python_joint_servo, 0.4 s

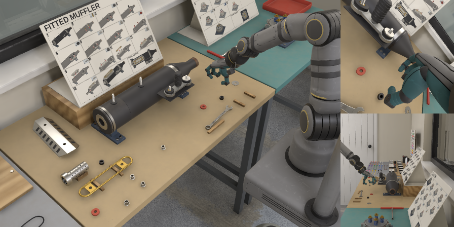R joints 45 16 29 119 17 12 -34, 496 -92 913, 0 1 -100, 100 -1 0, 26, tips 13 13 91, 13 66 92, 5 37 62. Torso joints 523. Base. Camera -209 931 1828, 51 -55 -66, -74 -68 0
arm.servo_j([0.781, 0.286, 0.511, 2.075, 0.293, 0.212, -0.589])
arm.gripper.move(0.026)
arm.move_thumb(0.013, 0.013, 0.091)
arm.move_index(0.013, 0.066, 0.092)
arm.move_middle(0.005, 0.037, 0.062)
torso.move(0.523)
base.move(0.000, 0.000, 0.000)

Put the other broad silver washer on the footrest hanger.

arm.servo_j([1.035, 0.578, 0.568, 1.862, 0.267, 0.243, -0.863])
